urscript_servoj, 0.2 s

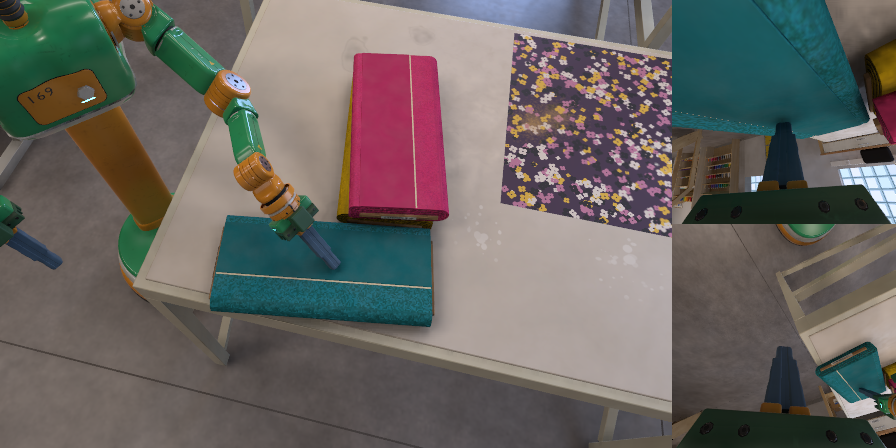R joints 112 63 -102 125 -88 69 -128, 374 -148 901, 32 24 -92, -21 96 18, 0. L joints 59 27 -43 59 18 -60 39, 611 284 839, 71 27 -65, -30 95 6, 0. Torso joints 704. Camera 908 96 1672, -39 25 -89, 53 85 1
servoj([1.9580, 1.0957, -1.7779, 2.1748, -1.5295, 1.2123, -2.2307]) # right
rq_move(255) # right
servoj([1.0272, 0.4697, -0.7592, 1.0228, 0.3147, -1.0515, 0.6854]) # left
rq_move(255) # left
set_torso([0.704])

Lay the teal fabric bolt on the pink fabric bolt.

servoj([1.9578, 1.0892, -1.7775, 2.1692, -1.5286, 1.2129, -2.2301]) # right
servoj([0.9896, 0.4870, -0.7581, 1.0941, 0.3257, -1.0829, 0.6959]) # left
rq_move(254) # left
